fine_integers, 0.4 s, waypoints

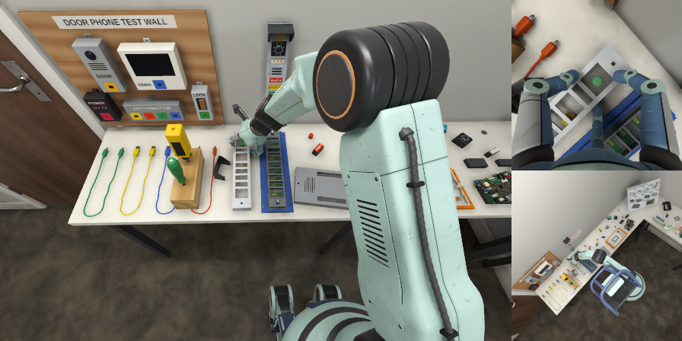R 555 246 40, 33 34 -88, 33 -91 -23, 63, tips 0 -38 147, 32 18 147, -37 23 146. Base. Camera 42 209 682, 52 -1 -85, -1 -100 0
55482,24604,3955,-27547,-4052,-5559,6294,0,-3808,14731,3174,1815,14735,-3704,2331,14647,0,0,0

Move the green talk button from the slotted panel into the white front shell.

55481,24653,3935,-27534,-4026,-5562,7078,0,-3987,14645,3395,1943,14646,-4124,2300,14651,-2,-7,-1
